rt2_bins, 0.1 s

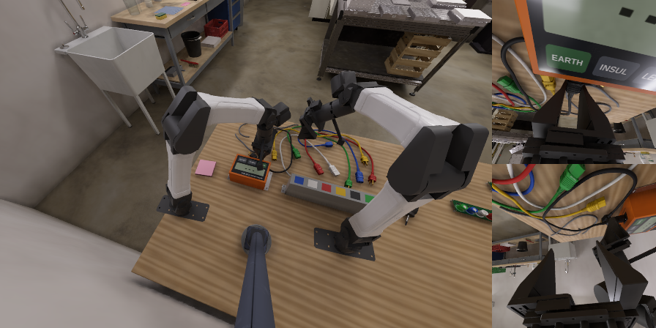R 425 -112 148, 19 67 -72, -97 22 -6, 75. L 342 38 49, 28 -4 -96, 10 100 -1, 25. Camera -91 15 632, 54 12 -84, 21 -98 0

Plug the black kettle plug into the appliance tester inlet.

0 128 128 128 128 128 128 0 127 128 128 129 129 127 204
